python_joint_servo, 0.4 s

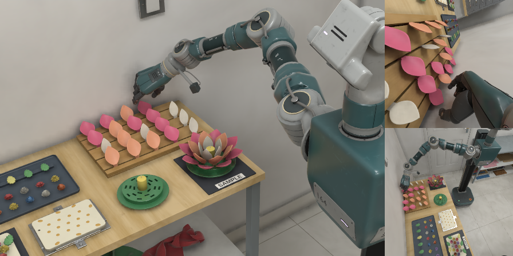R joints 63 112 -104 63 0 28 54, 215 -828 77, 11 -57 -81, 99 16 2, 35, tips 14 13 124, 15 80 126, 7 44 74, -10 40 66, -22 39 59. Torso joints 663. Base. Camera 659 681 1035, -30 -76 -57, -91 40 -5
arm.servo_j([1.092, 1.960, -1.819, 1.095, -0.006, 0.481, 0.946])
arm.gripper.move(0.035)
arm.move_thumb(0.014, 0.013, 0.124)
arm.move_index(0.015, 0.080, 0.126)
arm.move_middle(0.007, 0.044, 0.074)
arm.move_ring(-0.010, 0.040, 0.066)
arm.move_little(-0.022, 0.039, 0.059)
torso.move(0.663)
base.move(0.000, 0.000, 0.000)

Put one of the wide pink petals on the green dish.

arm.servo_j([1.210, 1.916, -1.955, 1.047, 0.059, 0.465, 0.855])
arm.move_thumb(0.015, 0.013, 0.124)
arm.move_index(0.015, 0.081, 0.126)
arm.move_middle(0.006, 0.044, 0.074)
arm.move_ring(-0.010, 0.041, 0.065)
